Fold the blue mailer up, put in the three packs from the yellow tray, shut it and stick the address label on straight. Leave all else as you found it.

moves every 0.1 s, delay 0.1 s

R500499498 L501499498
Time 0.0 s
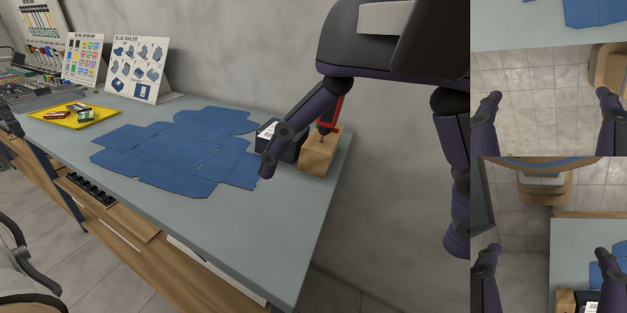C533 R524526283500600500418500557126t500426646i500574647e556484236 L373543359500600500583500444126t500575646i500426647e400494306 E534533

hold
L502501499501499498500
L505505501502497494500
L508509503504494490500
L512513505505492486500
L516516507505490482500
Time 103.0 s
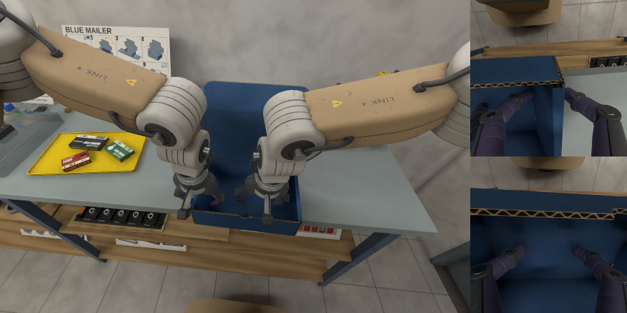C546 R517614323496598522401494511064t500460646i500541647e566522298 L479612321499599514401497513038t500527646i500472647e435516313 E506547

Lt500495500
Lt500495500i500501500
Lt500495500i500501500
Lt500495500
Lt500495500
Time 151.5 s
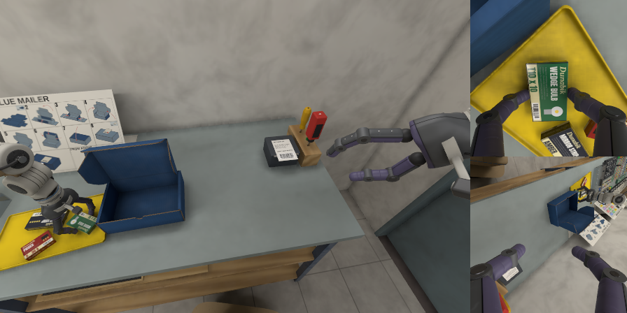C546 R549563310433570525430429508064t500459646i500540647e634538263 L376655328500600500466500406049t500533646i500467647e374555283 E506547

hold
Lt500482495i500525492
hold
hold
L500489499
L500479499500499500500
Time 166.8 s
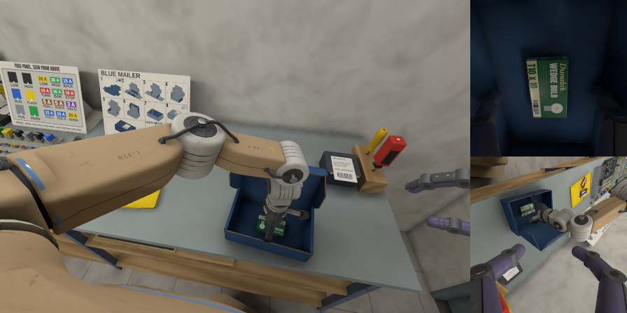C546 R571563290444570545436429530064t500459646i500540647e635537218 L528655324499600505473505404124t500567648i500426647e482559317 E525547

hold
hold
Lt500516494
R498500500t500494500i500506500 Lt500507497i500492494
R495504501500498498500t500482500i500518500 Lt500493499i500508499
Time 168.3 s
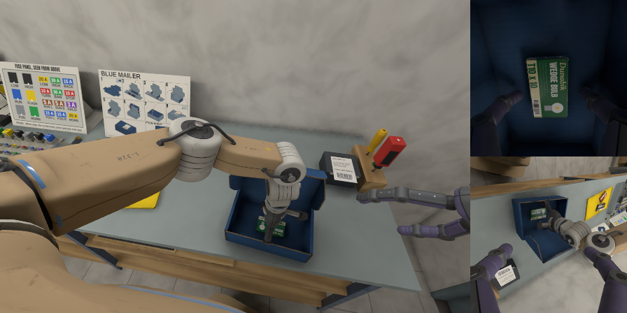C546 R564578293452580536420443520100t500442646i500558647e632534230 L528653325503600506470507405073t500548646i500458646e477560319 E525547

R490513502500496494500e495497514 L489467499503511487500t500499501i500508500
R490513503500496494500e494494514 L486462498504515483500t500490500i500522497
R491514503500496494500e493497515 L481459496504518480500t500498500i500503500
R491513503500495495500 L474463494505518479500t500498500i500494501
R491513502500495495500 L467469493505516479500i500488501
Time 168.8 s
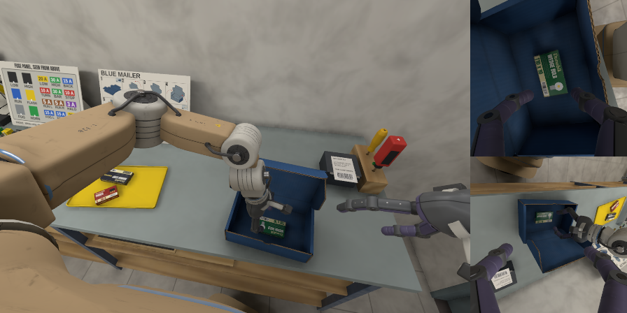C546 R561585295457584533414451514100t500442646i500558647e630533236 L523637324531595509453523415054t500540646i500469646e455555332 E525547

R491514502500496494500 L459474492506514479500
R490515503500496493500e489498519 L454479493505512478500
R486523508500493491500e481494527 L452484497506512477500
R481530513500491488500 L454487505507512475500
R478536515499489486500 L456489515508513473500
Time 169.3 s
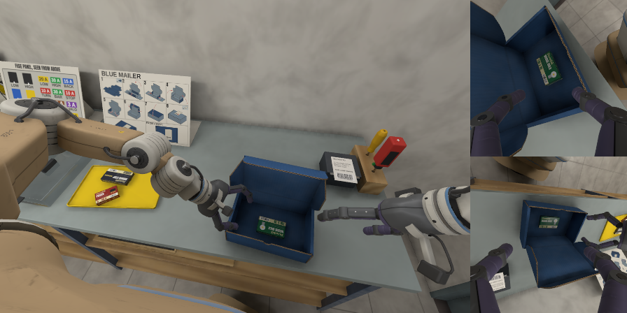C546 R555598299467590528407464503100t500442646i500558647e622534249 L501626322568573506450553432065t500541646i500460646e400557323 E525547

R477538515499489486500 L458491521509514471500
R478537515500489486500e457504538 L463491526510514470500
R479537515501490486500e454500535 L468492529510514471500
R480536515501490486500e453504530 L479494533509512474500e499508497
R481536516500491488500 L489494538508511476500e522523512
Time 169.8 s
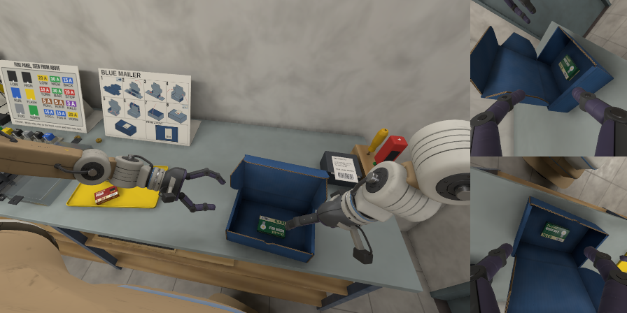C546 R546614306483596522402486487100t500442646i500558647e605534265 L486619333593537496466580450065t500541646i500460646e385553311 E525547

R483538516500493491500 L498497543508511477500
R486537516501495494500 L504498542507511480500
R489536515501497496500 L512499532505507486500
R491537513501498497500 L519499523502503493500
R494537508501499498500 L523499519501501497500
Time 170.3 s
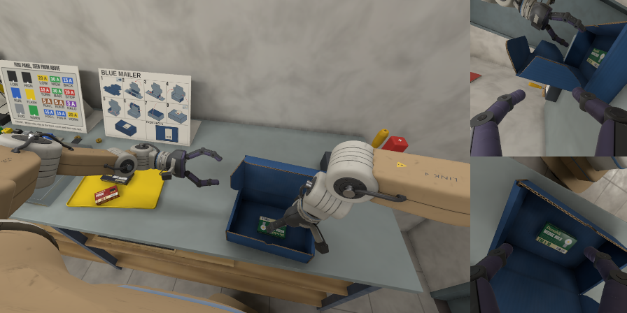C546 R539634315494598520403499477100t500442646i500558647e585543273 L487618352598506483488592463065t500541646i500460646e402569317 E525547

R497537504 L523499518501500498500
R499532502 L515498511501500499500
R500527500
R499521499
R500516498
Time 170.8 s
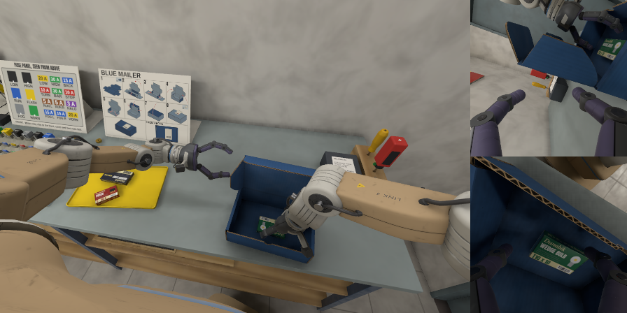C546 R537653318495598520403500476100t500442646i500558647e576556273 L494618358598504482489593464065t500541646i500460646e413574320 E525547

R501514498
R501513498
R500508499
hold
Ri500500501
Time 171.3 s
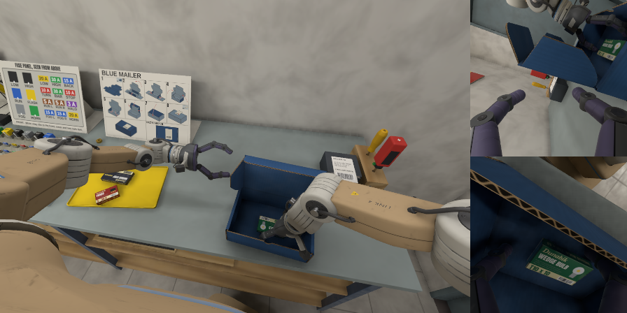C546 R537656319494598521403500476100t500441645i500558646e575559273 L494618359598504482489593464065t500541646i500460646e414574321 E525547

hold
R501507498t500501501 L501499499
hold
L504499495499501500500
Rt500501501 L510499488497502499500
Ri500500502 L514500483493503500500
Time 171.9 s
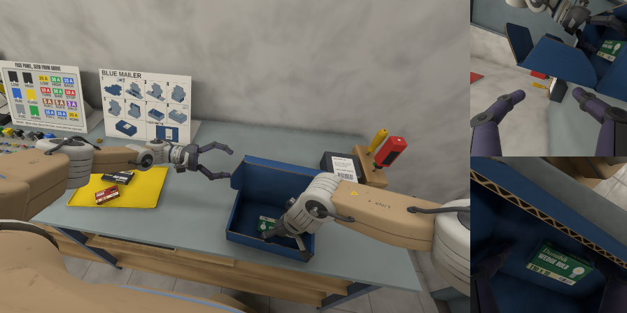C546 R537656318495598520403500476101t500441646i500558646e575559273 L495618358598504481489592463065t500541646i500460646e414574321 E525547

L514501484488502503500
L513502488484501505500
Rt500501501 L512503491482501505500
L513504493482500505500
L515504494481499505500
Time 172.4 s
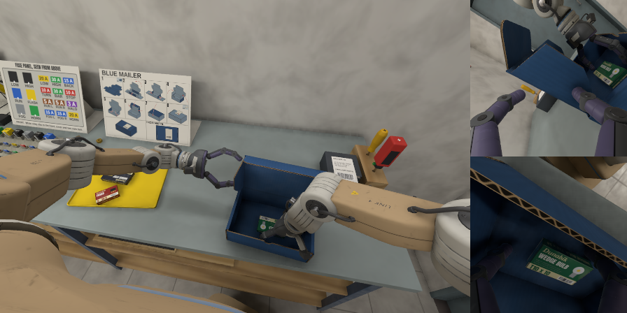C546 R537656319495598520403500476100t500441646i500558647e575559273 L502620352597504477483580442065t500541646i500460646e415575321 E525547

Rt500502501 L517503495481498505500
L518503497481498505500
L518504500482497505500
L517504503482497505500
L517504505482496505500
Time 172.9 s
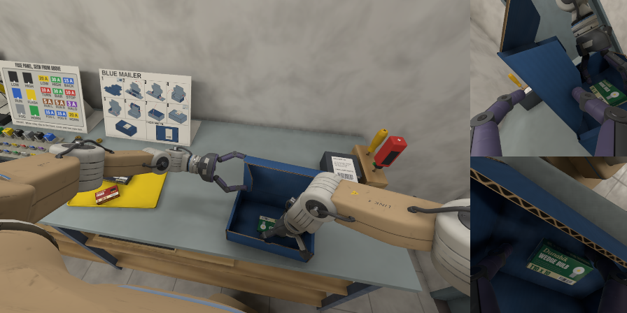C546 R537656319495598520403500476100t500441646i500558647e575559273 L511623351598505480480552417065t500541646i500460646e421578321 E525547

L516504509482495504500
L516505512482495504500
L516505516483496504500
Ri500499501 L513503515487498503500
Rt500502500 L508501508
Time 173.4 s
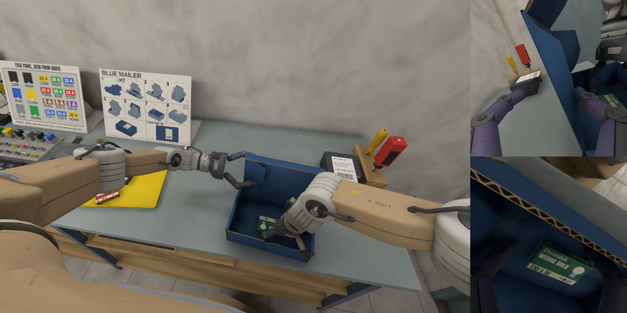C546 R537656319495598521403500476100t500441646i500558647e575559273 L518626358598506484483525405066t500542646i500460646e430580322 E525547

L498500498
L487499488t500498499
L478499484t500497499
L473498485
L470497490t500498500
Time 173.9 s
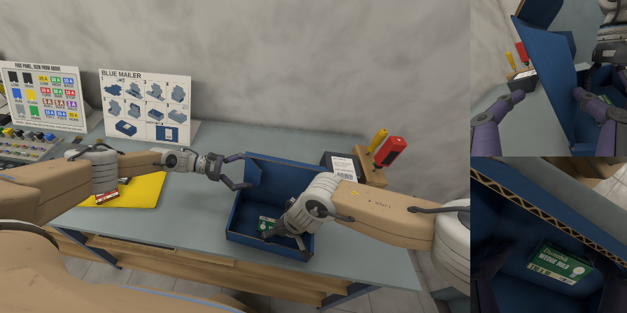C546 R537656319495598520403500476100t500441646i500559647e575559273 L513626354598507484483522404065t500541645i500460646e426580321 E525547

L468495494
L464494496
L463492497t500501500
L470492497
L485494498
